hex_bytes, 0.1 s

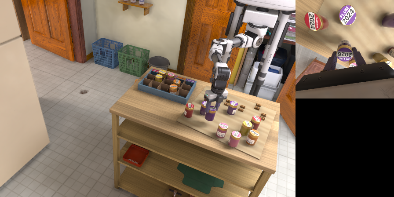R 395 819 1011, -1 100 0, 94 0 35, 47. Base. Camera 1783, 4 60 80, 100 -6 0

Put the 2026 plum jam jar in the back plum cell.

8DD7E472E800800800A88800800800
